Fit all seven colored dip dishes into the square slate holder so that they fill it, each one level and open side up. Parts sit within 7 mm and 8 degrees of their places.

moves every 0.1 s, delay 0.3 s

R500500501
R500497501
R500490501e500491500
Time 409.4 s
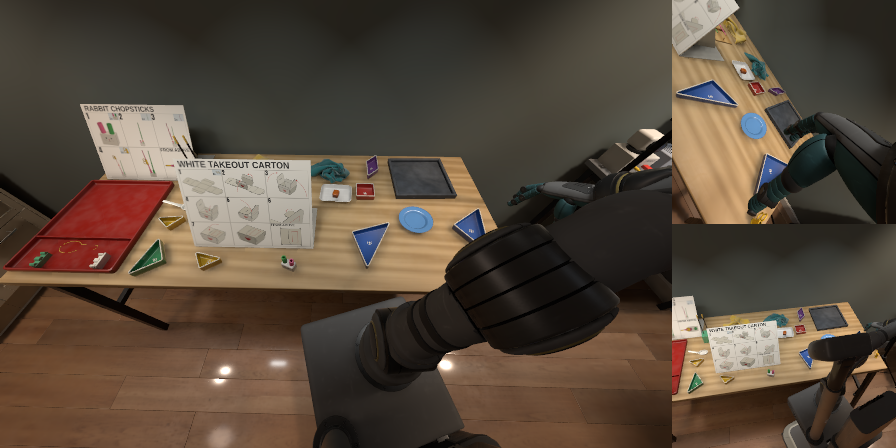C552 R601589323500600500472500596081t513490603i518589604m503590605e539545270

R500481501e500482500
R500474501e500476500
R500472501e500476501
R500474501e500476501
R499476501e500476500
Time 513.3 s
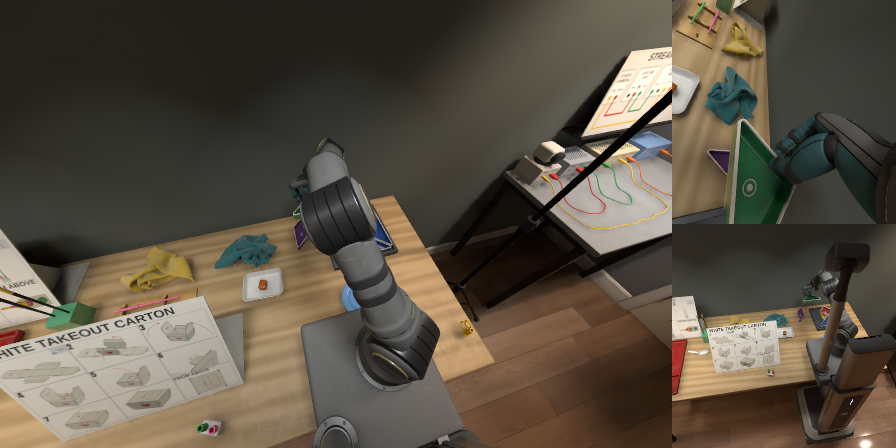C552 R475636379507600497405507530000t514532603i518542605m502541604e502560302

R515523512500478501500
R515524512500478500500
R515526512500478500500
R515531512500478500500
R514536512500479500500
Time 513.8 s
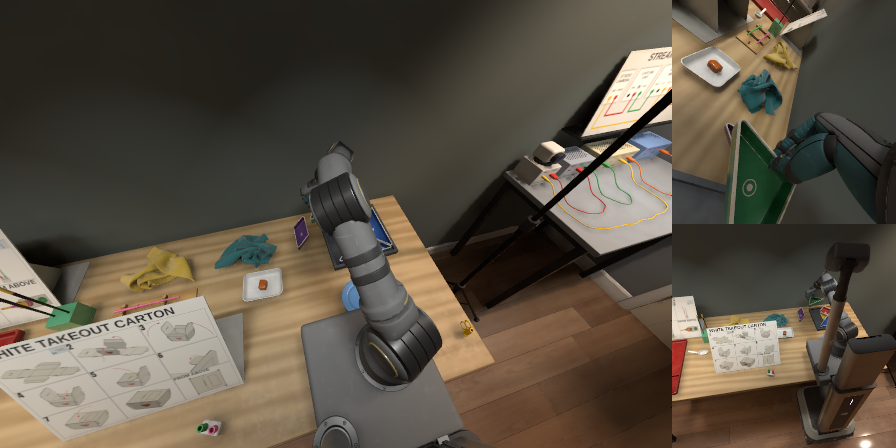C552 R482648385507600499400507494000t514532603i518542605m502541604e504572317

R512540510500482500500e505540523
R509540507500487500500
R505527503501493500500
hold
hold
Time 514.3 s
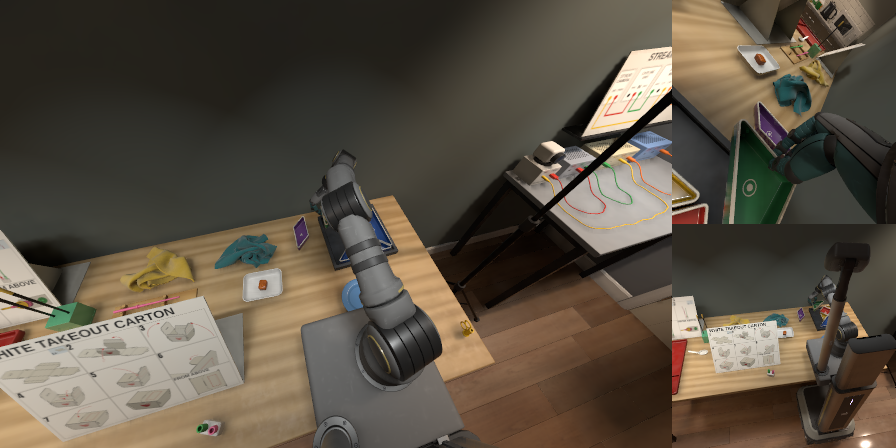C552 R487665390507600501407507463000t514532603i518542605m502541604e507590329

R500499500
hold
R500503500500500499500
R500509499500499499500
R499515499500499498500
R500518499
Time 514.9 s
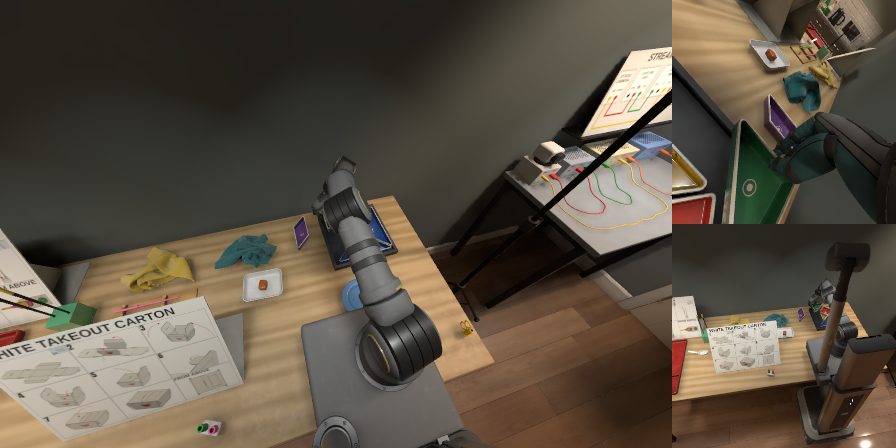C552 R488669390507600502408507461000t514532603i518542605m502541604e507592330

R500517500
R501514500
R500510500
R500507500
hold
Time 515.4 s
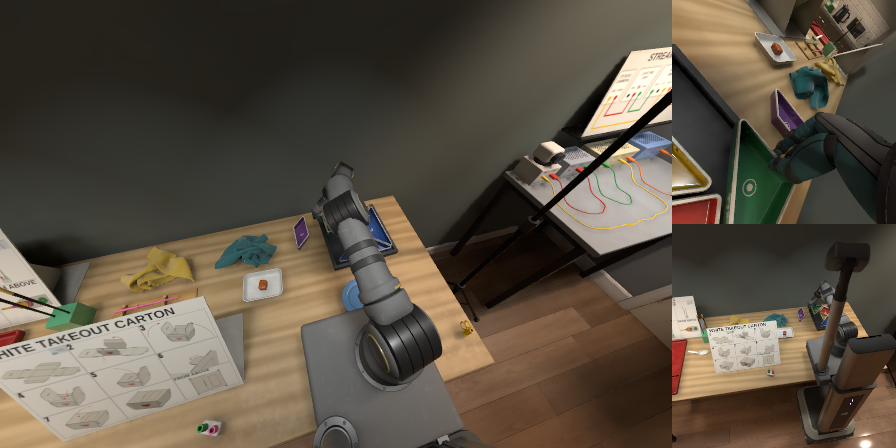C552 R488676390509600502409509461000t514532603i518542605m502541604e507596331

R501501500
hold
hold
Rt502516494i499490495m501495498
R501501500t500501500i500499500m500499500
R501500500t500499500i500501500m500501500
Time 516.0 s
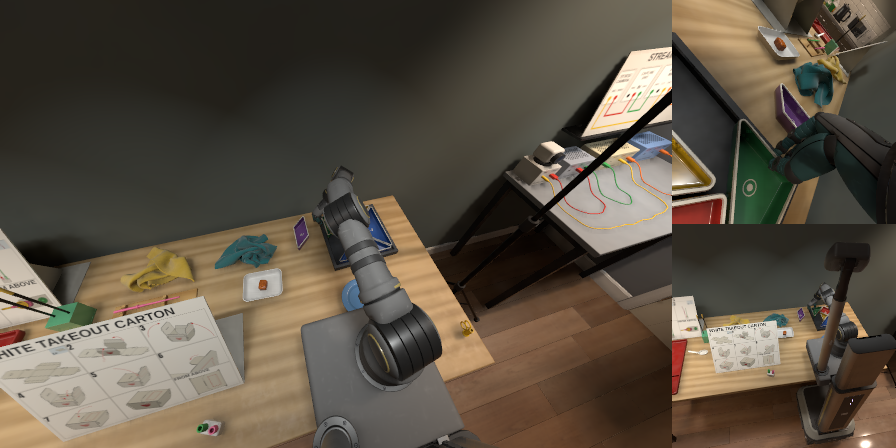C552 R488679390509600502409509461000t514531604i518542605m502541604e507597331

Rt500499500i500502500m500502500
R500499500t500499499i500503499m500503499
R500497500t500498500i500503500m500503500
R500489500t500492500i500511501m499512501
R500479500t499487500i500516501m500513501
R496468498500500501500t499490501m501514501
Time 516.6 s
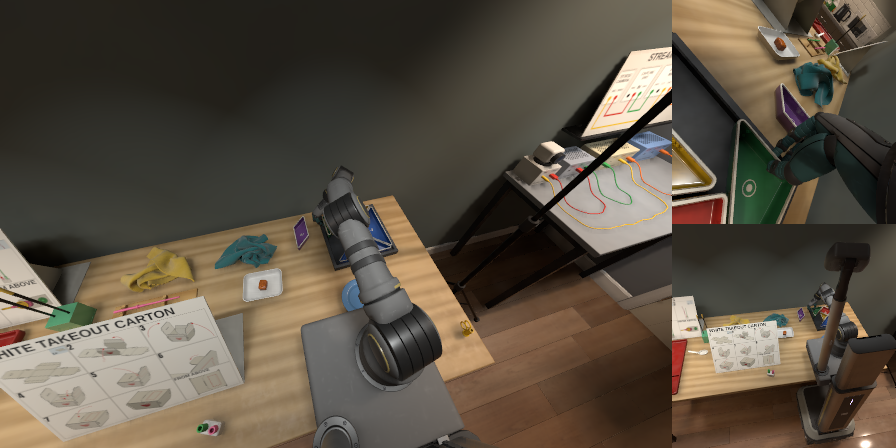C552 R488678390509600502408509461004t514528604i518545604m502544604e507597331

R489463495500501501500t499495500
R473470489500503501500m502505500e485478485
R457482484500506501500e478482481
R446493480500507502500m501501500e475486480
R445498479500507502500
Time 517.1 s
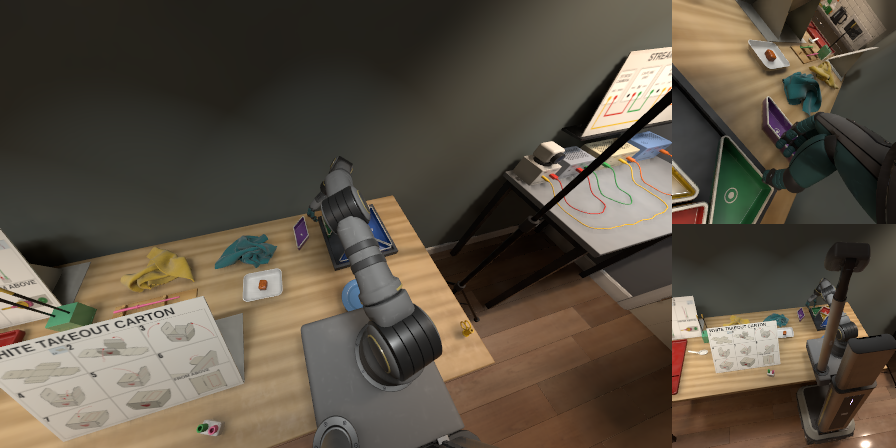C552 R483665388508600502408508462031t513517604i518561605m502560605e505588327

R455506482500506502500
R468512487500504501500
R483510494500502501500
R493505498
hold
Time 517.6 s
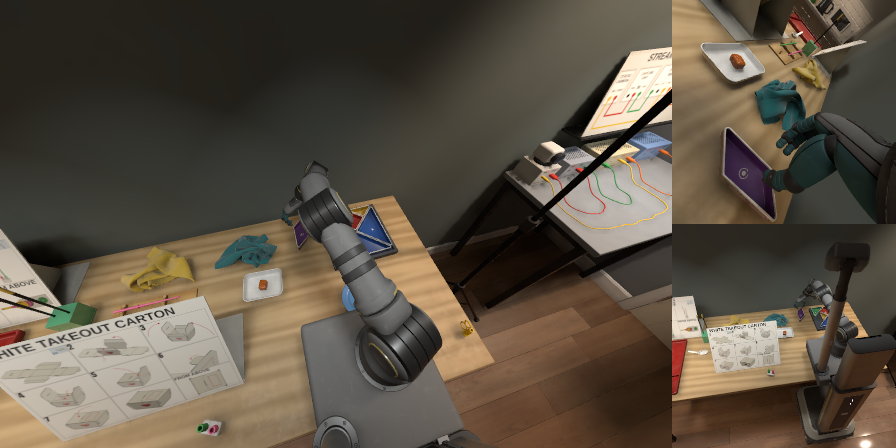C552 R461666380506600501404506472031t512517604i518561605m503561605e496584320

hold
hold
R502512501501501500500t500504500i500495500m500495500
R503524501
R503530500t500504500i500495500m500495500
R502526501t500503500i500495500m500495500
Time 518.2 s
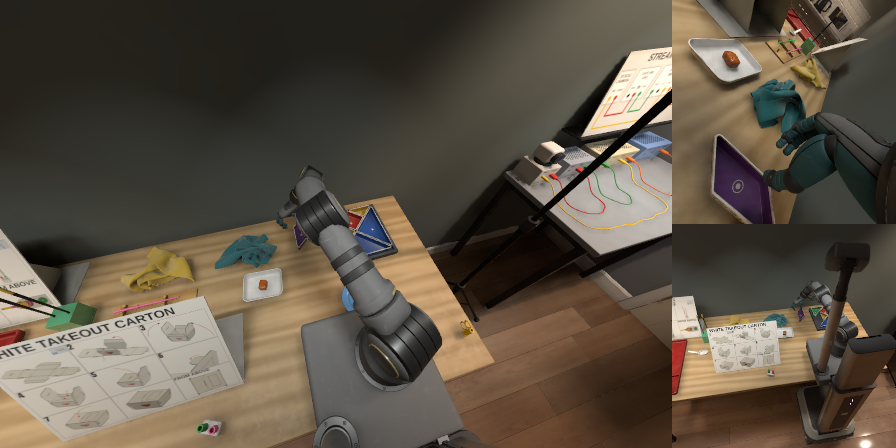C552 R459667379505600501404506472031t512517604i518561605m503561605e495585320

R501520501t500503500i500495500m500495500
R500515500t500503500i500495500m500495500
R500508500t500503500i500495500m500495500
R501503500t500503500i500495500m500495500
Rt500504500i500495500m500495500
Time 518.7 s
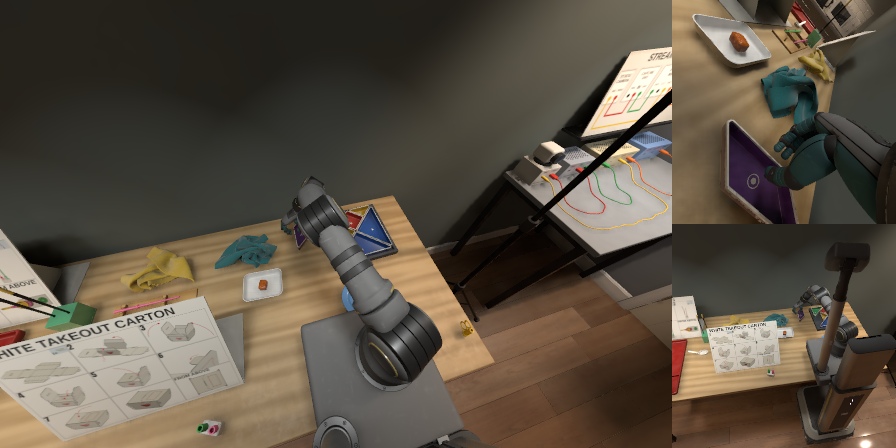C552 R459679379506600502404506473017t513522604i518553605m503553605e495592323

Rt500504500i500494500m500495500
Rt500504500i500494500m500495500
Rt500504501m500496500
Rt500504500
Rt500502500
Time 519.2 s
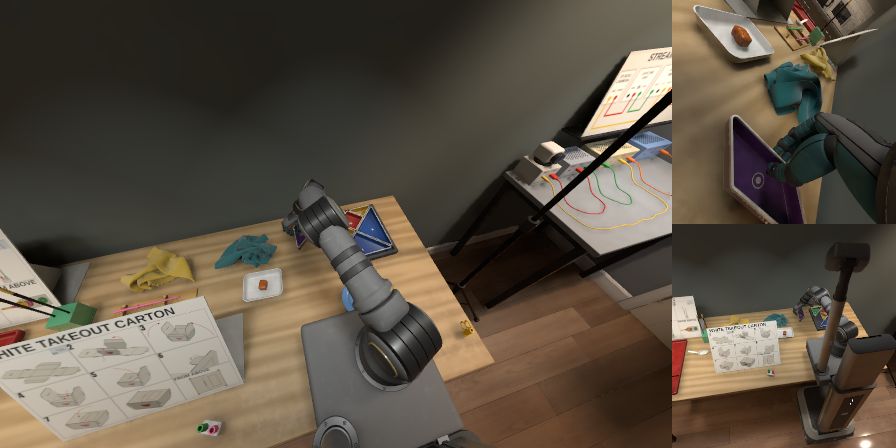C552 R459681379505600502404506473005t513527604i518545606m503545606e495592323

Rt501512495i498490496m500495497
Rt503524488i497482491m501491494
Rt504532482i497477487m501488493
hold
hold
hold
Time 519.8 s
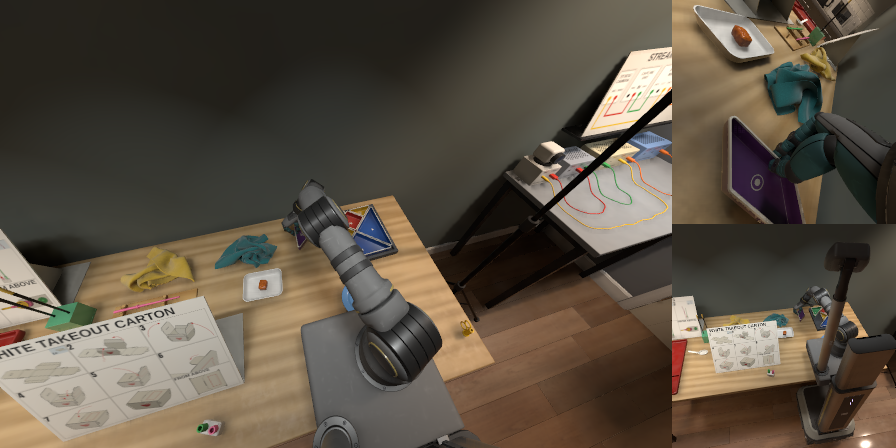C552 R459681379506600502404506473000t513531604i518541605m504542605e495592323

hold
R500498500
hold
hold
hold
Rt506530483i497480489
